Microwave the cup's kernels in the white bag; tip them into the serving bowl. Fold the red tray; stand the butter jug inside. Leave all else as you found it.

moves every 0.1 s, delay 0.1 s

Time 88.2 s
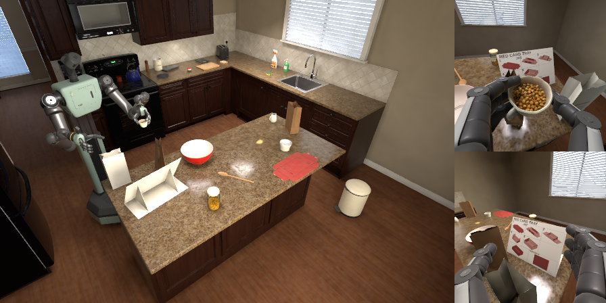C536 R280744603596517480480500402113t500434645i523565647m500565647r477565647e195787663 L337751683529538412405501469055t500537645i523477645m500464647r477470646e287783778

hold
hold
hold
hold
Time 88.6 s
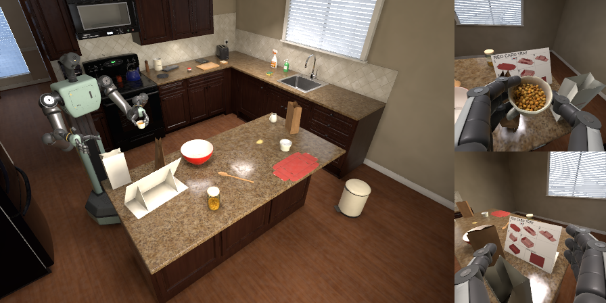C536 R278744602596517479478500402113t500434645i523565647m500565647r477565647e190787661 L336752681528538412405500470055t500537645i523477645m500464647r477470646e284783773

hold
hold
hold
hold
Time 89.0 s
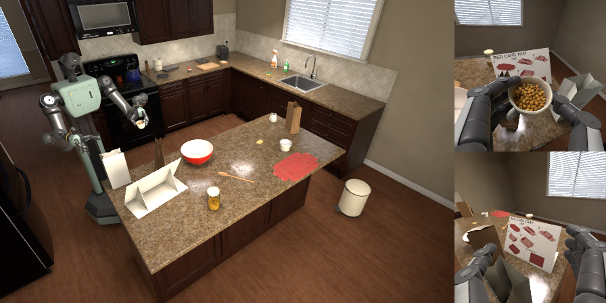C536 R277744601596517478478500402113t500434645i523565647m500565647r477565647e190787661 L335751680528538412405501470055t500537645i523477645m500464647r477470646e284783773

hold
R493510501500493499500e481502490 L490501488500502500500e501500502
R484521499500486498500e462502481 L480503473500503500500e503499505
R479527495500483497500e455500478 L475504466500503500500e502499502
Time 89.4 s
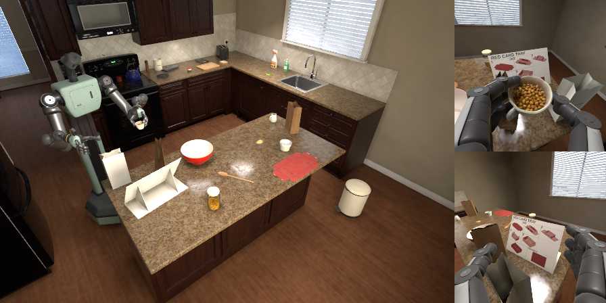C536 R276747602597517485485500401112t500434645i523565647m500565647r477565647e187787659 L333752677526538411404500472055t500537645i523477645m500464647r477470646e284783773

R479527495501483497500e457495478 L474504466500504500500e496501493
R481526497501483497500e461491477 L476505467499504500500e491502485
R484525499501484497500e466486477 L478505469499503500500
R487527500501483497500e470481476 L479505470500503500500
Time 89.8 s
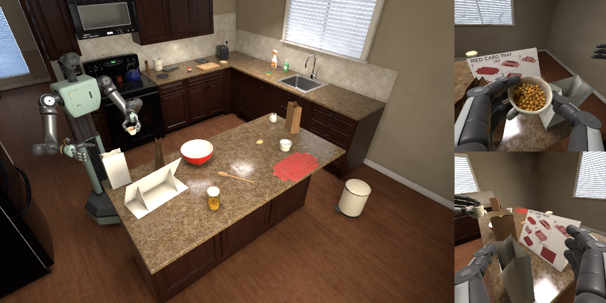C536 R268759600599512510510501401112t500434645i523565647m500565647r477565647e168786650 L322755661521538410403500477055t500537645i523477645m500464647r477470646e283784771

R489528501500483497500e477475473 L478504469500504500500
R492531502501484497500e487471472 L477504469499504500500
R496531502501484497500e499465472 L478504471499503500500
R498525503501488497500e508469475 L484504478500502500500
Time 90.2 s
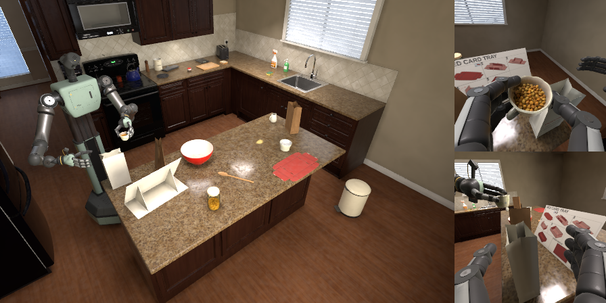C536 R264773601593507535535501406112t500434645i523565647m500565647r477565647e157776639 L312758647517538409402500482055t500537645i523477645m500464647r477470646e278784764

R500517503501492498500e513474482 L490502486500502500500
R502515506501493499500e518475484 L491502490499502500500
R504514507501493499500e526470482 L490501490499502500500
R503514506501493499500e531465485 L491503490
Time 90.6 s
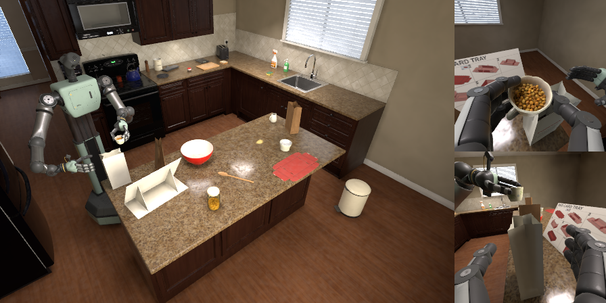C536 R265782602588504547547501412112t500434645i523565647m500565647r477565647e161765631 L307760639514538408401500485055t500537645i523477645m500464647r477470646e276783760

R503512504501495499500e530467488 L494503493
R501510502500496500500e527472492 L496506496
R499508501499497500500e520481496 L497506498500501500500
R500508501499498500500e512490498 L497506499
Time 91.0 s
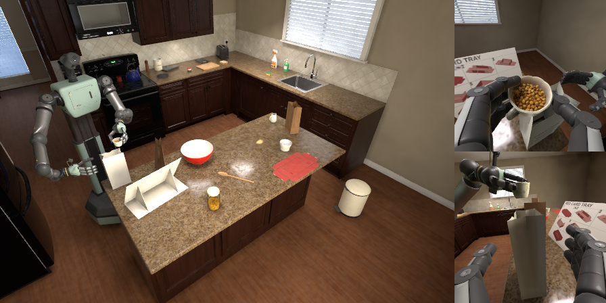C536 R266787601584502554554500416112t500434645i523565647m500565647r477565647e173752626 L305762635513538408401500486055t500537645i523477645m500464647r477470646e275783759

R500509505500496500500 L496505498
R500509506501495499500 L496506498
R500509505501496499500 L497506498
R501507504500497500500 L498505499
